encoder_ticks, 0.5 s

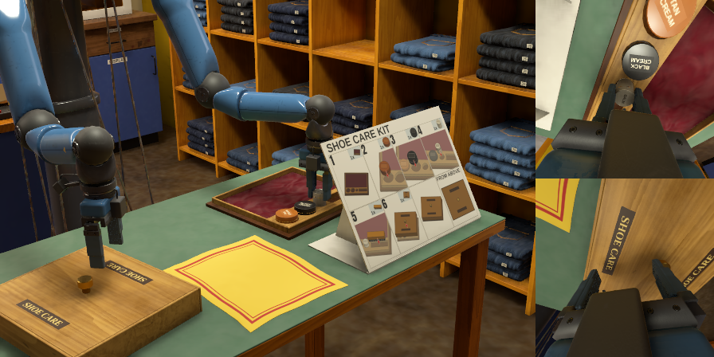R joints 3 17 88 0 -105 -45, 539 -240 113, 0 0 -100, 66 -75 0, 94. L joints 20 18 76 0 -94 -90, 519 374 53, 0 0 -100, -94 -35 0, 32. Torso joints 782. Base. Camera 1750 -800 767, -72 59 -37, 64 77 -3
2083,2243,3046,2050,856,1541,94,2274,2252,2913,2050,980,1028,32,782,0,0,2048

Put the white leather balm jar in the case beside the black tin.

2083,2243,3046,2050,856,1541,94,2274,2252,2895,2049,998,1029,50,782,0,0,2048
